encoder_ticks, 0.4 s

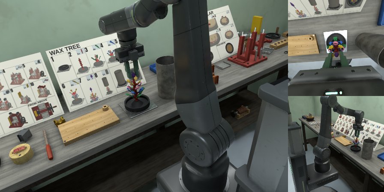R joints -12 19 87 1 75 11, 484 29 168, -2 0 -100, 2 -100 -1, 24. Torso joints 336. Base. Camera -280 338 584, 76 -35 -54, -47 -88 -10
1906,2261,3041,2054,2899,2173,24,336,0,0,2048

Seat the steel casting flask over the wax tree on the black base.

1936,2228,2987,2053,2987,2171,64,336,0,0,2048
